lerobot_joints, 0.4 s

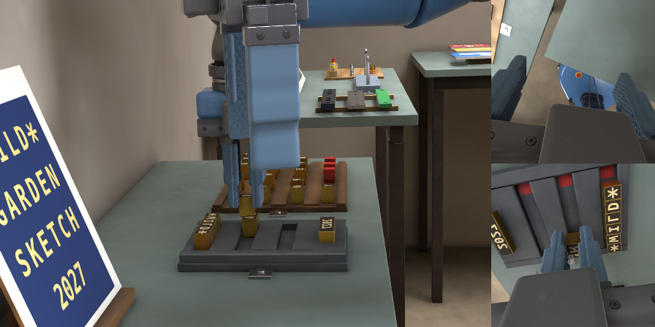R joints -14 14 78 0 -92 -61, 511 -111 887, 0 0 -100, 97 -26 0, 16. L joints 6 22 93 0 -114 -6, 550 265 1028, 0 0 -100, 0 -100 0, 94. Torso joints 815. Base. Camera 630 780 1125, -13 -97 -22, -99 14 -5
{"right_j1.pos": -13.7, "right_j2.pos": 14.2, "right_j3.pos": 77.8, "right_j4.pos": -0.1, "right_j5.pos": -91.9, "right_j6.pos": -61.3, "right_grip.pos": 17, "left_j1.pos": 6.0, "left_j2.pos": 21.5, "left_j3.pos": 92.6, "left_j4.pos": 0.0, "left_j5.pos": -114.2, "left_j6.pos": -6.0, "left_grip.pos": 100, "t1.pos": 815.4, "forward.pos": 0.0, "left.pos": 0.0, "turn_left.pos": 0.0}

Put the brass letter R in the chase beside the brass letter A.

{"right_j1.pos": -13.5, "right_j2.pos": 14.5, "right_j3.pos": 72.6, "right_j4.pos": -0.1, "right_j5.pos": -87.1, "right_j6.pos": -61.5, "right_grip.pos": 0, "left_j1.pos": 6.0, "left_j2.pos": 21.5, "left_j3.pos": 92.7, "left_j4.pos": 0.0, "left_j5.pos": -114.2, "left_j6.pos": -6.0, "left_grip.pos": 100, "t1.pos": 815.4, "forward.pos": 0.1, "left.pos": 0.0, "turn_left.pos": 0.0}
